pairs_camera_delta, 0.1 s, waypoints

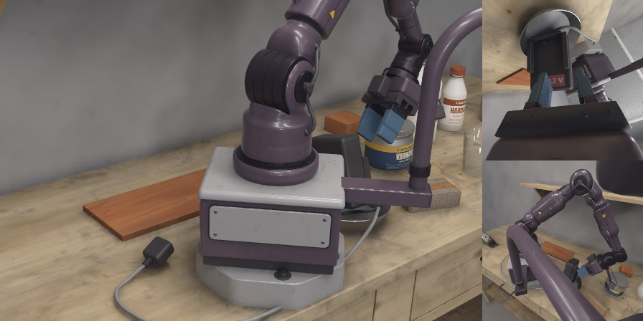R 244 -50 1390, -43 89 -17, 52 9 -85, 42. Camera 659, 3 -91 -41

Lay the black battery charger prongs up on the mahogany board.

position x=+4 y=+29 z=+1 rotation rx=-3.3 ry=-2.2 rz=+2.2
